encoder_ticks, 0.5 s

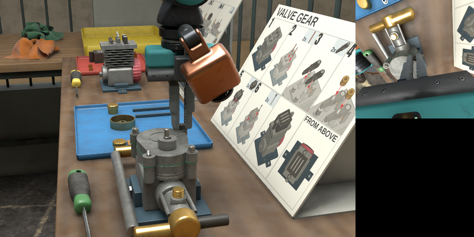R joints -8 -11 113 0 78 102, 538 72 116, 0 0 -100, 100 -6 0, 9. Camera 395 -604 373, 19 92 -35, 98 -20 0
1952,1926,3333,2050,2930,3206,9

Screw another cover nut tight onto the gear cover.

1950,1926,3333,2047,2930,3756,0
